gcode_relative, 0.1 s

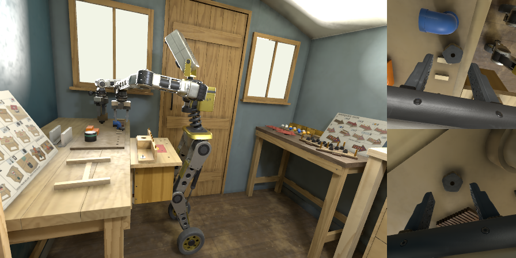R 610 -204 965, 0 -1 -100, -30 -95 1, 56. L 470 -20 965, 0 0 -100, -100 3 0, 56. Base. Camera 414 1238 1251, -32 -91 -25, -95 30 10

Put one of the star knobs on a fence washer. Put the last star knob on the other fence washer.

T1 G91 G1 X-0.5 Y-0.1 Z-6.5 A0.2 B0.0 C-0.5 S56.5
T2 G91 G1 X-1.0 Y0.4 Z-7.0 A0.0 B0.0 C0.3 S56.1
